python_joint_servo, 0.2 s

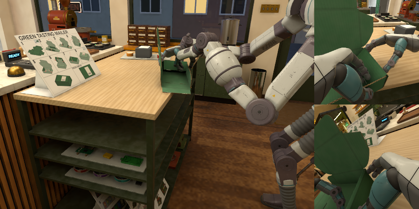R joints 63 36 -30 84 100 -58 13, 792 -118 921, -29 82 -49, 94 33 0, 107, tips 21 -5 153, 30 123 154, 6 121 155. L joints 51 13 -28 117 23 -83 53, 694 -55 915, 2 -54 -84, -100 -4 1, 23, tips 21 -36 153, 30 -80 154, 6 -80 154. Torso joints 446. Base. Camera 469 1294 1240, 26 -88 -39, -96 -29 1
right.servo_j([1.099, 0.627, -0.530, 1.465, 1.739, -1.017, 0.227])
right.gripper.move(0.107)
right.move_thumb(0.021, -0.005, 0.153)
right.move_index(0.030, 0.123, 0.154)
right.move_middle(0.006, 0.121, 0.155)
left.servo_j([0.887, 0.225, -0.487, 2.039, 0.401, -1.442, 0.932])
left.gripper.move(0.023)
left.move_thumb(0.021, -0.036, 0.153)
left.move_index(0.030, -0.080, 0.154)
left.move_middle(0.006, -0.080, 0.154)
torso.move(0.446)
base.move(0.000, 0.000, 0.000)

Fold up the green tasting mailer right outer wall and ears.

right.servo_j([1.102, 0.623, -0.535, 1.462, 1.715, -0.992, 0.253])
right.gripper.move(0.101)
right.move_index(0.030, 0.112, 0.156)
right.move_middle(0.006, 0.122, 0.154)
left.servo_j([0.888, 0.225, -0.488, 2.035, 0.400, -1.441, 0.931])
left.gripper.move(0.022)
left.move_thumb(0.020, -0.039, 0.153)
left.move_index(0.030, -0.083, 0.155)
left.move_middle(0.006, -0.080, 0.155)
